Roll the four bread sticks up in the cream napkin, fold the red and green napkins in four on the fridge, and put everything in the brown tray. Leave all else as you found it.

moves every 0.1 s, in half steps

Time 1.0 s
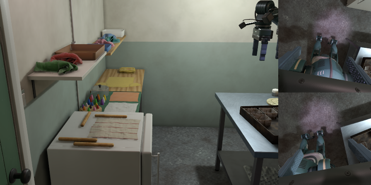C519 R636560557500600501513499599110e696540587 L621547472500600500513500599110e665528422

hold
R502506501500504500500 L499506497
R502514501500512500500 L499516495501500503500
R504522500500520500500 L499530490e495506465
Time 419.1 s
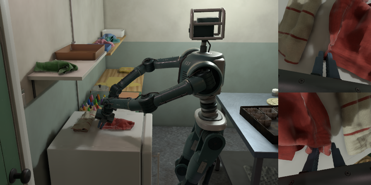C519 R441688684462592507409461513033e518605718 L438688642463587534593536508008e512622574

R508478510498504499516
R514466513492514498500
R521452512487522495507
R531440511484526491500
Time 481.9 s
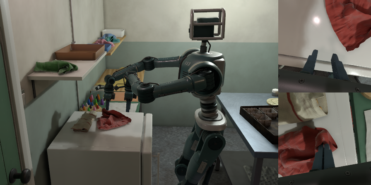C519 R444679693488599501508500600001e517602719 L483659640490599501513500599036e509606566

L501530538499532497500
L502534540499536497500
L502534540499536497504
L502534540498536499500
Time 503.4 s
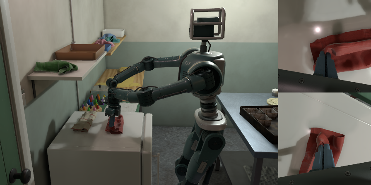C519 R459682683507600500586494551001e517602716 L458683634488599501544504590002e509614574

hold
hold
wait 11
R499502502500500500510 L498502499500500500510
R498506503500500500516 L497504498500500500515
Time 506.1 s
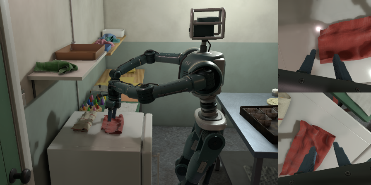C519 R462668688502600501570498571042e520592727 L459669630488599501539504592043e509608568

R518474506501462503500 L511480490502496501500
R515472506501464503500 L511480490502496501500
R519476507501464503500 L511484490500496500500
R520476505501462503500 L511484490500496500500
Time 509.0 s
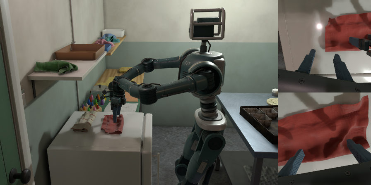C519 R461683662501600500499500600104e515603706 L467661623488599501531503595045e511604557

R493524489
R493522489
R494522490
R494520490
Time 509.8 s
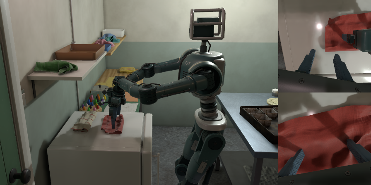C519 R459691658500600500499500600104e516610698 L467661623488599501531503595045e511604557

hold
hold
hold
R503504499
R504504500
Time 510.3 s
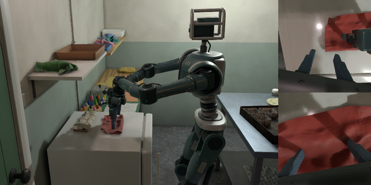C519 R458692658500600501499499600104e516610698 L467661623488599501531503595045e511604557

R508504502498502499500
R510506506498504499500
R514506508500504500500
R518506508500504500500e498490520
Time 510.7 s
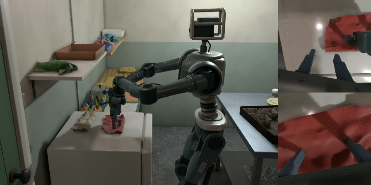C519 R460692659500600501501499600104e516609701 L467661623488599501531503595045e511604557

R523506511498504499500
R528506516499504497500
R533506519499504497500
R536504519498504499500
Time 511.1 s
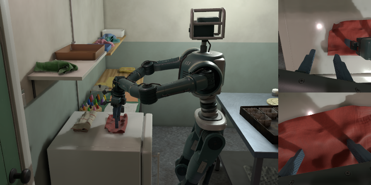C519 R465692662500600500504500600104e516607707 L467661623488599501531503595045e511604557

R539504521500504500500
R542504523500504500500
R547504527498504499500
R547504527499504497500
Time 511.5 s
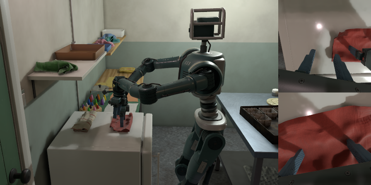C519 R474692666500600500506500600104e517604717 L467661623488599501531502595045e511604557

R540504523e509488533
R530504515498502499500e506488525
R517504510498502499500
hold
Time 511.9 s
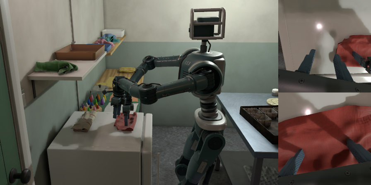C519 R480692669500600500508500600104e519602722 L467661623488599501531503595045e511604557

hold
hold
hold
L499500502500500500497
R502500501 L499504506500498500500
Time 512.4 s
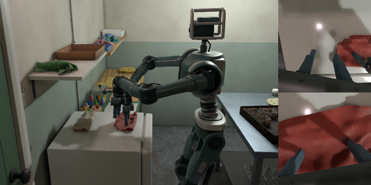C519 R480692670500600500508500600104e519602722 L467661623488599501530503595042e511604557

R502494501 L499506513499494497496
R501486503 L500510521500492496500
R499478502500500500490 L496512526500490496500
R499474502500500500489 L496514526500490496500
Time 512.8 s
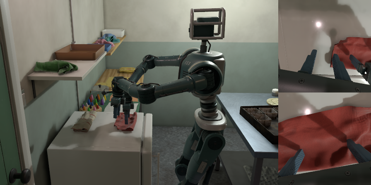C519 R480688670500600500508500600100e519600723 L466663628491600501524502597038e510605562

R497474505500500500475 L497514524501492498500
R494476515 L496514523501494498500
R490474522500500500479 L496514523501494498497
R485472530 L496512523501492498500
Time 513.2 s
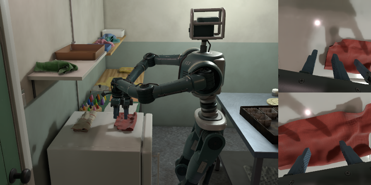C519 R478683673500600500508500600066e520597726 L466666633493600501519501598035e509607567

R483474537500500500482 L497512521500492500500
R478472545 L497512521501494498500
R474470552500500500482 L496514519501494498500
R472470560e511482525 L496514519501492498500
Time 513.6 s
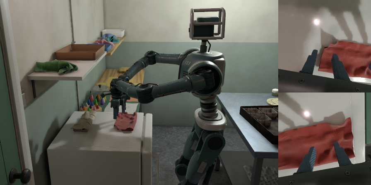C519 R473676684500600500508500600040e522595732 L465669637494600501514500599035e508609572

R472472560500500500489 L497514517499492497497
R476476549 L497510512
R483484537 L498506508500498500500
R492492518 L500502504
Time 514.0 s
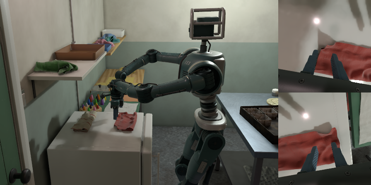C519 R469672693500600500508500600033e524592736 L464671640495600501511500599032e508610576

L499502502500498500500
hold
L500500500
hold
hold
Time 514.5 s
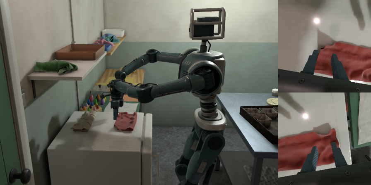C519 R469672693500600500508500600033e525592736 L464671640495600500510500599032e508610577

R495514504 L496514507
R490530506 L491530516501500498500
R484544507 L489546523499500497500
R481548509500498500500 L486552529500500496500
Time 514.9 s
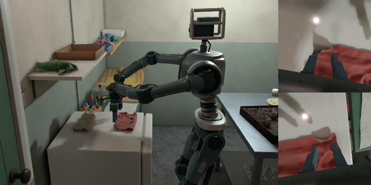C519 R467679695501600500508500600033e524596735 L462678644496600500510500600032e508613582

R483546509 L488550525500500496500
R487542506 L489542519499500497500
R491534504 L493534512499500497500
R496526502e496508491 L496526507
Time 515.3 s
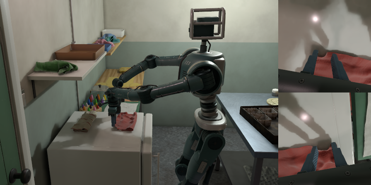C519 R464687696501600500507500600033e522602731 L460687647500600500510500600032e510617592

R500522500500498500500 L498520503
R500518500 L500516500
R500516500 L501514498
R500514500 L500512500
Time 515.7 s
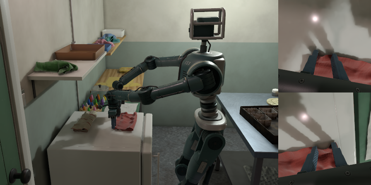C519 R464691696501600500506500600033e522603730 L460690647500600500510500600032e511619594

R500512500 L499510502
R500510500 L500508500
hold
L500506500
hold
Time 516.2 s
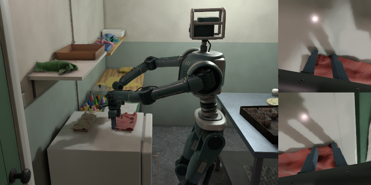C519 R464692696500600500506500600033e522604729 L460691648499600500510500600032e511619595

hold
R500506500500500500496 L501506503500502500497
R499506497500500500492 L501506503500502500493
R500506496 L501506503
R500506496500500500497 L501506503499500497497
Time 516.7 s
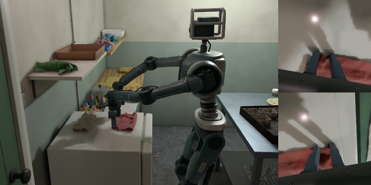C519 R464692696500600500506500600025e522604729 L460691648499600500511500599026e511619595

L500506504
R500506496498500499497 L500506504500498500497
L500506504
R500506496500500500497 L501506503500500500496
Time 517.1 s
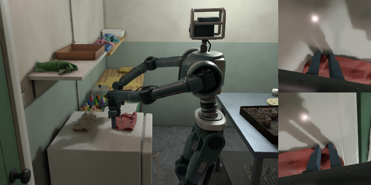C519 R464692695500600500506500600019e522604729 L460691649500600500510500600020e512619597

R501506494 L501506505
R501506494501500498496 L502506504500500500497
L501506505
R502506497498500499497 L501506503500500500497
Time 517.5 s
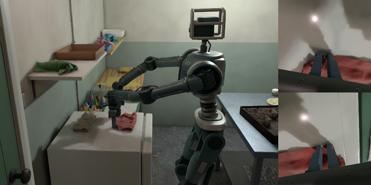C519 R464692694500600501506499600013e521604728 L460691649499600500510500599013e512619597

R502506497 L501506505
R500506496500500500497 L500506504500500500497
R501506494 L501506505
R502506497500500500497 L501506503500500500497
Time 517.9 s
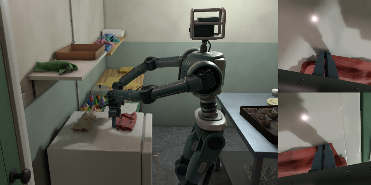C519 R464692693500600501506500600004e521605728 L460691650499600500510500599004e512619598

R500506496 L501506503
L501506503
R500506496 L500506504
L500506504
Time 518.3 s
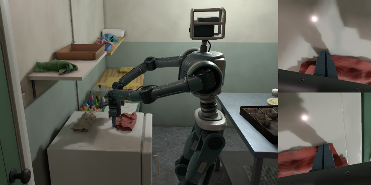C519 R463692693500600500506500600001e521605727 L460691651499600500510500599002e512619599

R502506497 L501506503
hold
hold
hold
R501502498 L502502501501500498500e497494498
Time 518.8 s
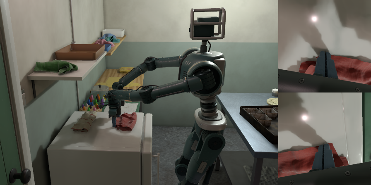C519 R464692693500600500506500600001e521605727 L460691651499600500510500599002e512619599

R502496497498500499500 L502496501
R505488496 L504488500503500499500
R507480495498500499500 L507480500
R512476495496500500500 L513474498503500499500
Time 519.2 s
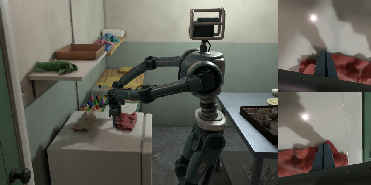C519 R465689692500600499506501600001e521603729 L461689651500600502510498599002e511618596

R515474497 L517472498503500499500
R520472498496500500500 L524472498503500499500
R525470496e508474521 L529472494503500499500
R524470498497500501500 L531470495504500498500
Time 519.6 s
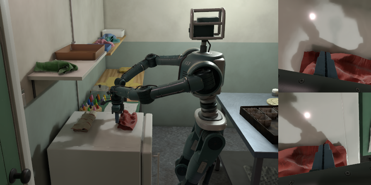C519 R469683691500600496506504600001e523599734 L466683651500600504510496599002e509616588

R525470496498500499500 L530470497504500498500
R527472497498500496500 L530472497
R524470498 L528470496500500496500
R524470498500500496500 L528470496
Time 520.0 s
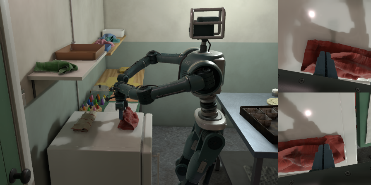C519 R474677690501600495506505600001e526595738 L473676650501600505510495599002e509614581

R524468498500500496500 L530470497500500496500
R528472496500500496500 L532472498500500496500
R528474496499500497500 L530476497499500495500
R530480497500500496500 L531480495
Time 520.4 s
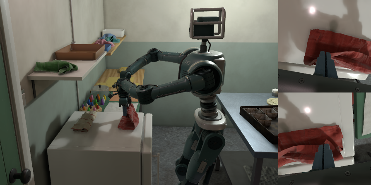C519 R480671689504600495507505600001e528591741 L479670649504600505510495599002e508612578

R533484496499500495500 L535484495500500496500
R537486496499500495500e511488513 L538486494499500495500
R540488495500498496500e510484511 L541488494499500495500e499494486
R540492495501498494500 L540490495499502495500e500494484
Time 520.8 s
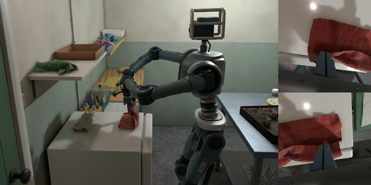C519 R488667688507600494506505600001e530589744 L487667648507600504510495599002e508611574

R540494495500500493500 L540494495500502493500e502498485
R540500495 L538502494500500493500
R535506495500500496500 L535508495
R531516495500500496500 L533516496500500496500
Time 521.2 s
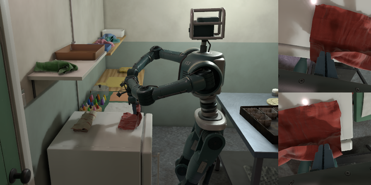C519 R496667687511599494506505600001e532588746 L495667647511599504510495599002e509612572

R527520497499500495500 L528520496500500496500
R522520499 L521520496500500496500
R515516497499500497500 L514516499
L507508500
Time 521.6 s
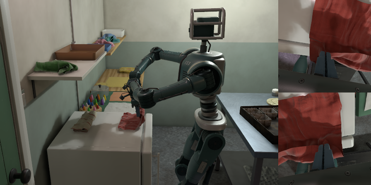C519 R501671687514599494507505600001e532590747 L500671646514599504510494599002e510615570

hold
R500500500
hold
hold
R495504501 L490504501
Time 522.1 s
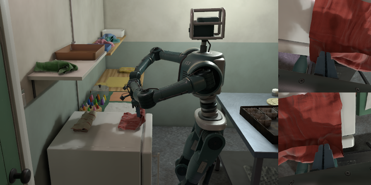C519 R501671687514599494507505600001e532590747 L500671646514599504510494599002e510615570

R488506500501500503500 L483506502499500502500
R479508500 L476510502
R476510502501500503500 L468510502500500504500
R473512503500500504500 L466512503501500505500
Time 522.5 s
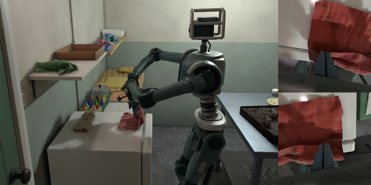C519 R496674687512599494507505600001e531592746 L494673646512599504510495599002e510615572

R471512502500500504500 L466512503501500505500
R471512502500500504500 L466512503500500504500
R469514501500500504500e489504487 L466512503500500504500
R468514502501500505500e489502487 L466514503501500505500
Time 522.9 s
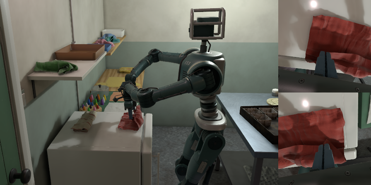C519 R490676687509599494506505600001e529593744 L487676647509600504510495599002e510615575

R468514502501500505500e489502487 L467514501501500505500
R471514502500500504500e490506489 L467514501501500505500
R471514502500500504500 L467514504
R470514503500500504500 L469514505500500504500
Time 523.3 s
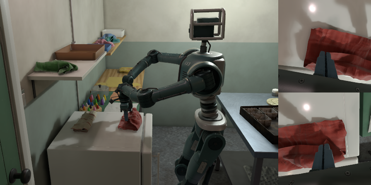C519 R483679688505600495506505600001e527594741 L480679648506600505510494599002e509616577

R471514502500500504500 L470514503500500504500e500496516
R473516503500500504500 L470518503501500505500
R473518503501500505500 L470518503501500505500
R476518502501500505500 L476518502500500504500
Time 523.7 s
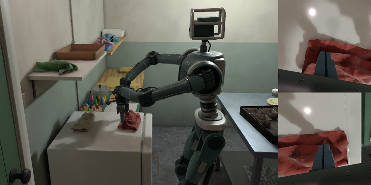C519 R478683688502600495506505600001e526597738 L474683648502600505511495599002e510617580

R477516503500500504500 L477516503500500504500
R480516502 L478516501
R483516502 L480514502
R486514501 L484512504
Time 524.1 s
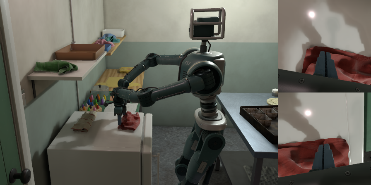C519 R473686689501600495506505600001e524599736 L469686649501600505511495599002e510618584

R487514502 L487512502
R490510501 L490510501
R496506500 L495508501
R497504501 L497504501
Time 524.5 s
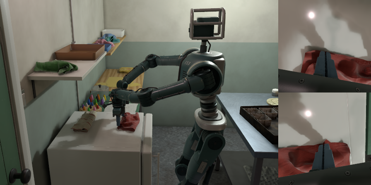C519 R472688689501600495506505600001e524601734 L467688649501600505511495599002e510619586

hold
R500500500
hold
hold
hold
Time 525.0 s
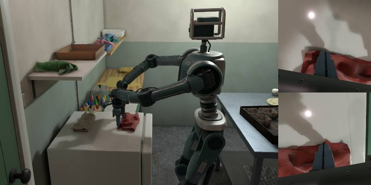C519 R472688689501600495506505600001e524601734 L467688649501600505511495599002e510619587

hold
hold
R500500500500500500510 L500500500502500501510
R501500503500500500513 L499500497500500500512
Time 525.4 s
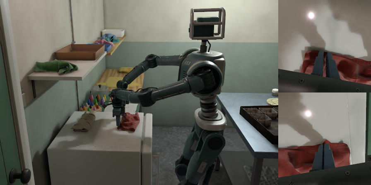C519 R472688689501600495506505600006e524601734 L467688649500600506511494599012e510619586

R501500505 L499500495
R500500507500500500514 L500500493500500500511
R500498507 L501500491
R501498510500500500513 L499500490500500500514
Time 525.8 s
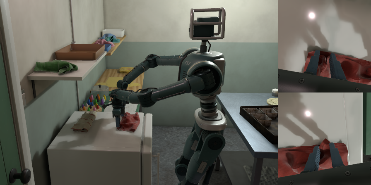C519 R472688691501600495506505600029e524601735 L467688648500600505510495599029e510619585

R502498513 L497498489
R501494514500500500507 L498494487500500500507
R502484513 L499482486
R503472511500500500504 L500470484500500500503
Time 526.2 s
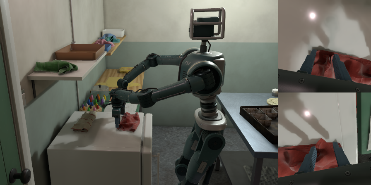C519 R472686694501600495506505600044e526600737 L467685645500600505511495599044e510618582

R505456512 L500456484
R507446511502500501500 L503448483e493472473
R511446509503496502500 L508452482499500502500e493470468
R518450506502492504503 L513460478498500503500
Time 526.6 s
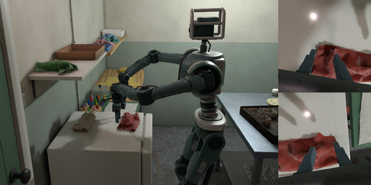C519 R474675696499600496504504600047e528594742 L468675641499600505511495599044e509613576

R527452505504490505500e517464522 L521466475495498504500
R539450504505490503500e521458524 L532468473495498504500
R550450502505490503500 L542470471496500502500
R554450499505490503500 L546472469496500502500
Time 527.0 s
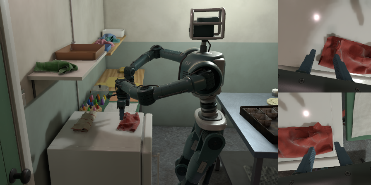C519 R483664696496600499496501600047e533586747 L475668635496600502510498599044e509609567

R548462498503492502500 L540482475498500503500
R533472499502494501503 L529488482
R516486500 L515496490
L504500498498500499500
